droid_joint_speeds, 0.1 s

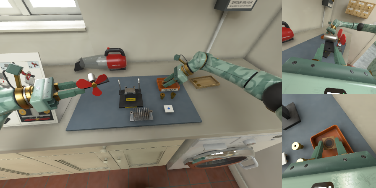R joints 83 41 -82 67 -84 69 -78, 627 -193 948, 19 64 -75, 96 -28 0, 39. L joints 17 44 4 124 -94 68 -58, 450 186 1100, 39 -91 -14, -92 -40 1, 32. Torso joints 316. Base. Head -5 46. Camera 155 -6 1353, 69 -6 -72, -8 -100 0

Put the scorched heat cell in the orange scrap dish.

[0.00, 0.00, 0.00, 0.00, 0.00, 0.00, 0.00, 0.54, 0.00, 0.00, 0.00, 0.00, 0.00, 0.00, 0.00, 1.00, 0.000, 0.000, 0.000, 0.00, 0.00, 0.00]
